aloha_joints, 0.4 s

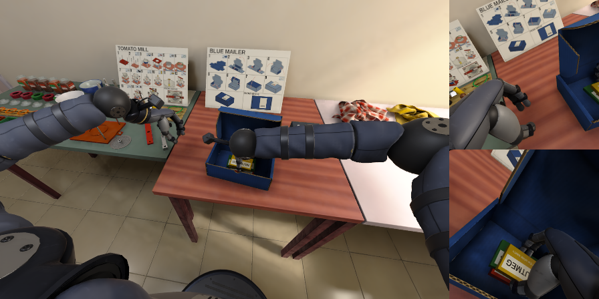R joints 94 7 -106 99 53 -78 102, 518 69 49, 1 0 -100, 100 -1 1, 48, tips 15 11 124, 24 74 125, 6 74 125, -10 41 60, -22 40 55. L joints 58 81 -54 121 73 -58 51, 494 299 137, 1 -31 -95, -100 -4 0, 28, tips 15 -25 124, 24 -68 125, 6 -68 125, -10 -40 66, -21 -39 60. Torso joints 612. Base. Camera 127 22 524, 66 19 -73, 28 -96 0
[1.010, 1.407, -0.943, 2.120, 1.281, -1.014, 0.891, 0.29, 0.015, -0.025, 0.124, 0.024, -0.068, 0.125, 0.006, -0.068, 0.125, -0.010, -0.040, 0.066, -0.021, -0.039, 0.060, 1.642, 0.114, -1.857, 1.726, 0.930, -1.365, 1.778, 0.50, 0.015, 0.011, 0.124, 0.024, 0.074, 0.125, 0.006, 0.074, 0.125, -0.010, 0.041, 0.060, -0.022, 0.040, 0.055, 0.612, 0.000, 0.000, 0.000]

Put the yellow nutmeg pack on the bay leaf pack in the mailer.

[1.010, 1.407, -0.943, 2.120, 1.281, -1.014, 0.891, 0.29, 0.015, -0.024, 0.124, 0.024, -0.068, 0.125, 0.006, -0.068, 0.125, -0.010, -0.040, 0.065, -0.021, -0.039, 0.060, 1.641, 0.113, -1.857, 1.725, 0.931, -1.365, 1.778, 0.60, 0.015, 0.007, 0.124, 0.024, 0.079, 0.126, 0.007, 0.078, 0.125, -0.010, 0.041, 0.060, -0.021, 0.040, 0.055, 0.612, 0.000, 0.000, 0.000]
